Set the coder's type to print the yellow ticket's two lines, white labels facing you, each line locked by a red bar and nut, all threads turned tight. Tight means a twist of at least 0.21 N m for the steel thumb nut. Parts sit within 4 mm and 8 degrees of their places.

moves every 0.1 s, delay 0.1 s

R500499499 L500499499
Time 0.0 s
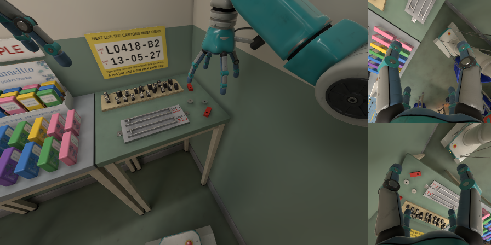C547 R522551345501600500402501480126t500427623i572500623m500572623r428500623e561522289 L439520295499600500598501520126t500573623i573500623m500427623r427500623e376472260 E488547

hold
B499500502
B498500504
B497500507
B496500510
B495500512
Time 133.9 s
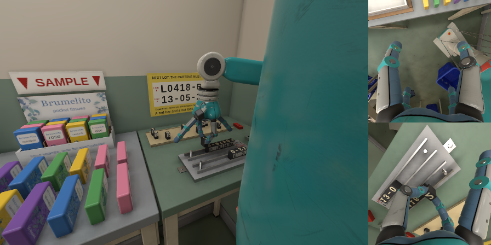C522 R519554350500600500459500591016t500485622i598500606m500515621r402500606e591506342 L414485228500600500551501586126t500573623i573500623m500427623r427500623e397458163 E440522

R500511500
R500513500
R501513500
R502509500
R503505501
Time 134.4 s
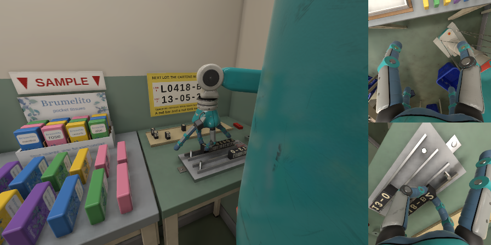C522 R518566352500600500459500591016t500485622i598500606m500515621r402500606e590514342 L413491229500600500551501586126t500573623i573500623m500427623r427500623e396463164 E440522

R502502501
R501501500
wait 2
Rt500512493m500483490
Rt500504498m500494497
Rt500499500m500501500
Rt500498500m500502500
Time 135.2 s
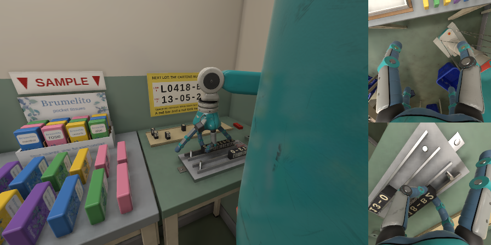C522 R519562351500600500459500591018t500484622i598500606m500516622r402500606e591509340 L414485228500600500551501586126t500573623i573500623m500427623r427500623e397458163 E440522

Rt500497500m500503500
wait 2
Rt500498501i499500501m500502501r501500501
R500498500t500497501m500503501
R500492500i498500502m500503501r501500502
R500486500
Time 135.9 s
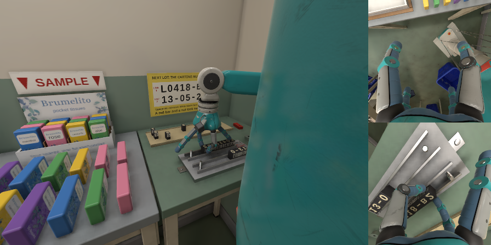C522 R519561351500600500459500591027t500479623i598500607m500520622r402500607e591509341 L414485228500600500551501586126t500573623i573500623m500427623r427500623e397458163 E440522

R497487503t500499500
R492491507500499500500m500501500
R483495514500498500500
R475497521500497500500
R467499528500497500500
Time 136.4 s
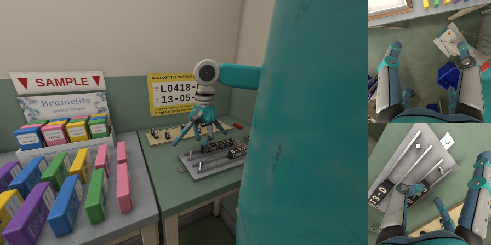C522 R514557356500600500458500591030t500478623i596500608m500522623r405500609e584508346 L414485228499600500551501586126t500573623i573500623m500427623r427500623e397458163 E440522

R462499532500496500500
R460498534500496500500
R460498533501496500500
R465499529501496500500
R472499524500497501500
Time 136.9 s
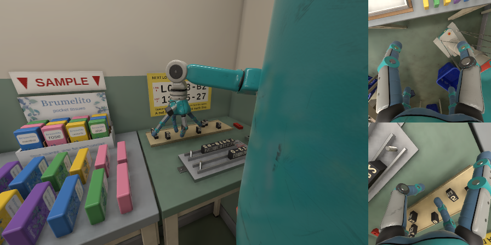C522 R492562374501600500451500587030t500478623i596500608m500522623r405500609e559516354 L413491229499600500551501586126t500573623i573500623m500427623r427500623e396463164 E440522

R481498516500498501500
R489498509
R495499504501499500500
hold
hold
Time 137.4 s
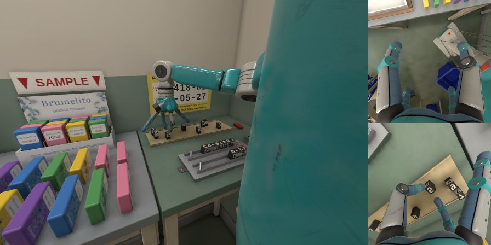C522 R485562381501600500449500586030t500478623i596500608m500522623r405500609e552516356 L413491229499600500551501586126t500573623i573500623m500427623r427500623e396463164 E440522

hold
hold
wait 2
R501501500
R501504500500501500500
R501508500
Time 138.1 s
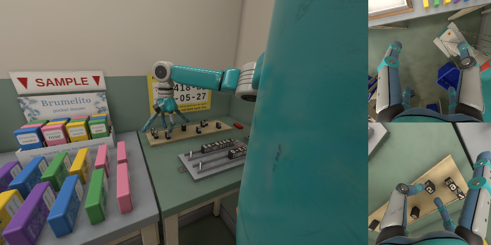C522 R485563381501600500449500586030t500478623i596500608m500522623r405500609e552516355 L413491229500600500551501586126t500573623i573500623m500427623r427500623e396463164 E440522

R500509499
R500508499
R500505499
R501502500
R501500500
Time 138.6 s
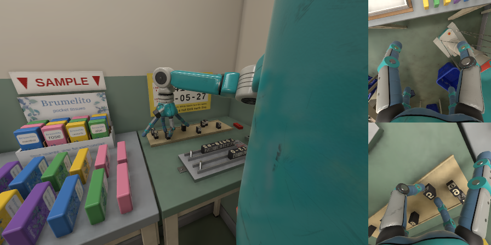C522 R485568381501600500449500586030t500478623i596500608m500522623r405500609e552518355 L413491229500600500551501586126t500573623i573500623m500427623r427500623e396463164 E440522

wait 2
Rt500504500m500496500r499500499
hold
Rt500504500
Rt500501500m500499500
Rt500507497i498500502m500489495r500500499
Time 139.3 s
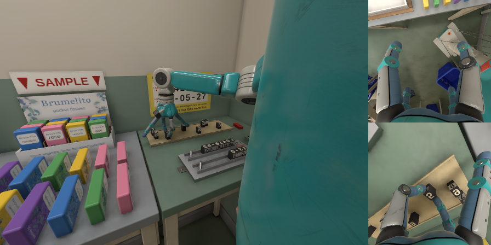C522 R485568381500600500449500586023t500482623i596500608m500518623r405500610e552518355 L413491229500600500551501586126t500573623i573500623m500427623r427500623e396463164 E440522

Rt500502500i499500500m500498500r499500499
Rt500507497i498500501m500490496r499500499
Rt500516491i497500503m500479487r501500500
Rt500521487i496500503m500471480r503500503
Rt500518489i495500503m500475483r505500504
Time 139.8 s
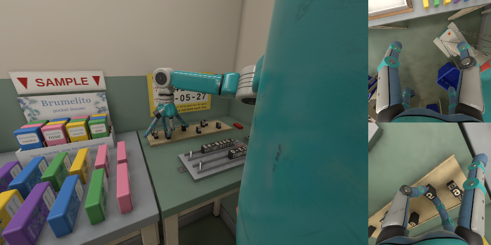C522 R485568381500600500449500586016t500485622i592500612m500515621r408500612e552518355 L413491229500600500551501586126t500573623i573500623m500427623r427500623e396463164 E440522

R501495500t500517490i495500504m500475484r505500503
R501488500i494500504m500476485r504500503
R500482499i494500504r504500503
R500479499t500516491m500477486r505500503
R503482498i496500503r502500501
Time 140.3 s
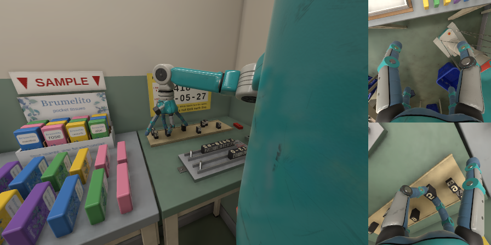C522 R485562381500600500449500586016t500485622i584500618m500515621r414500617e552515356 L413491229500600500551501586126t500573623i573500623m500427623r427500623e396463164 E440522

R508488495i496500502
R516493488500501500500i498500501r502500501
R526496481500502500500i501500500m500478486r504500502
R536498474500503500500t500515491i499500500
R543499467499503500500
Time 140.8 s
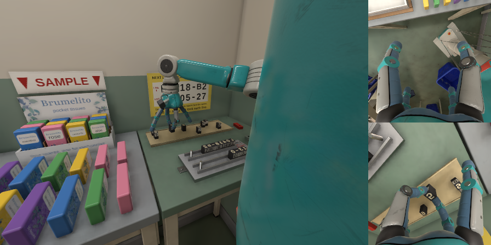C522 R493558375500600501451500587016t500485622i582500619m500515621r419500619e565514354 L413491229500600500551501586126t500573623i573500623m500427623r427500623e396463164 E440522

R547499464499503500500i499500500m500478487r503500502
R548499464500503500500i498500501r503500502e552492481
R549499464500503500500i497500501e551493476
R549500464500503500500r500500499e550493471
R545500466500503499500e545493470
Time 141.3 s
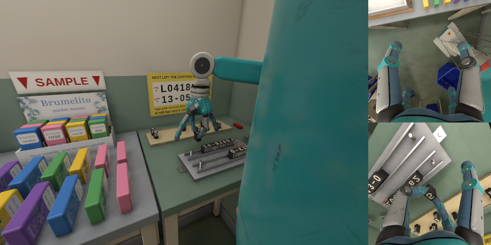C522 R518558356499600501456499590016t500485622i577500621m500515621r422500622e593509342 L413490229500600499551501586126t500573623i573500623m500427623r427500623e396463164 E440522

R539499471499503499500i499500501r500500499e537494471
R530499478r502500501e528497475
R520499486
R510499493
R504499497
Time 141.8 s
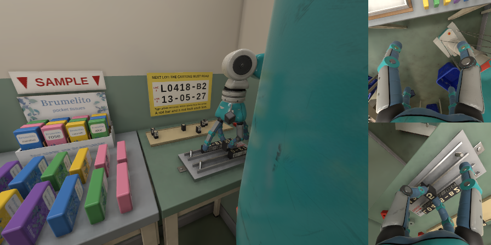C522 R535558343500600500459500591016t500485622i576500622m500515621r424500622e606507331 L413490229500600500551501586126t500573623i573500623m500427623r427500623e396463164 E440522

R501500499500501500500
hold
hold
Ri511500493r488500493
Ri514500492r484500491
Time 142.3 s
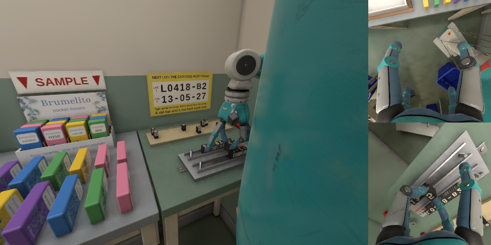C522 R535558343500600500460500591016t500485622i576500622m500515621r424500622e606508331 L413490229499600500551501586126t500573623i573500623m500427623r427500623e396463164 E440522

Ri514500491r485500490
Ri512500491r488500491
Ri505500495r495500495
Ri506500495r494500495
Rr495500495
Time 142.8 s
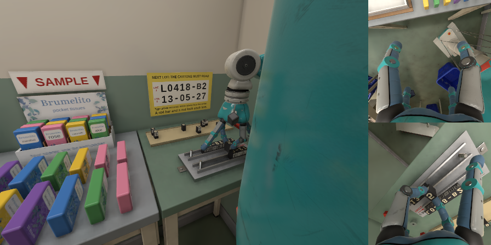C522 R535558343500600500460500591016t500485622i591500613m500515621r407500611e606508331 L413490229500600500551501586126t500573623i573500623m500427623r427500623e396463164 E440522

Ri506500495r495500495
hold
hold
R500501500
R500503499
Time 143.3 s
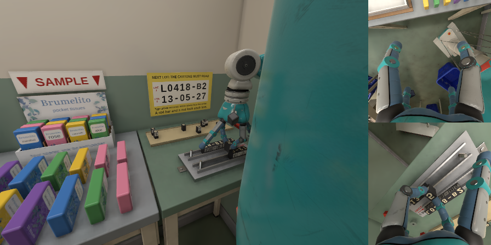C522 R535558343500600500460500591016t500485622i597500608m500515621r406500610e606508331 L413490229500600500551501586126t500573623i573500623m500427623r427500623e396463164 E440522

R501507499
R501511500
R500514500
R500513500
R502509500
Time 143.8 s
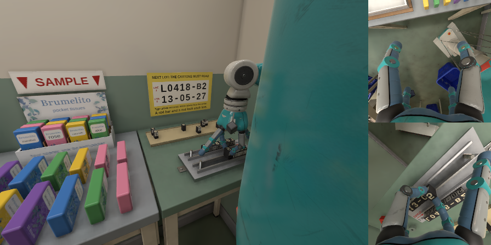C522 R535565343500600500459500591016t500485622i597500608m500515621r406500610e606510329 L413490229500600500551501586126t500573623i573500623m500427623r427500623e396463164 E440522

R503505501
R502502501
R501501500
hold
hold
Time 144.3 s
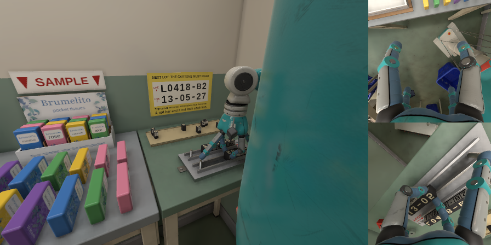C522 R536567343500600500459500591016t500485622i597500608m500515621r406500610e607511329 L413490229500600500551501586126t500573623i573500623m500427623r427500623e396463164 E440522

Rt500511494i502500498m500483491
Rt500504498i501500499m500494497r498500499
Rt500499500i499500500m500501500r499500500
Rt500498500m500502500
Rt500497500m500503500
Ri502500498
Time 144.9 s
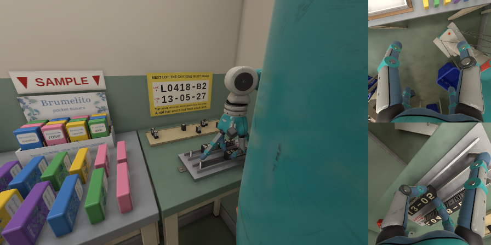C522 R536567343500600500459500591021t500483622i594500611m500518622r406500610e607511329 L413490229500600500551501586126t500573623i573500623m500427623r427500623e396463164 E440522

Rt500498500
Rt500498500m500502500
R500498500t500497501m500503501r498500498
R500492500t500497501m500503501
R500486500
R500487505i503500497r497500497
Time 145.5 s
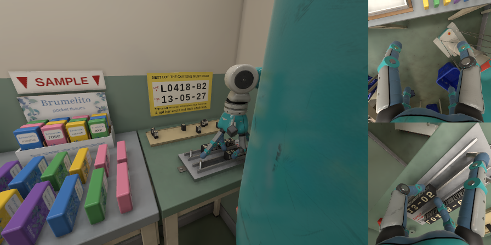C522 R536564343500600500460500591030t500478623i594500610m500521623r407500611e607509329 L413490229500600500551501586126t500573623i573500623m500427623r427500623e396463164 E440522

R499492512t500499500
R498496524
R497498536m500501500r498500498
R495498547
R494499554
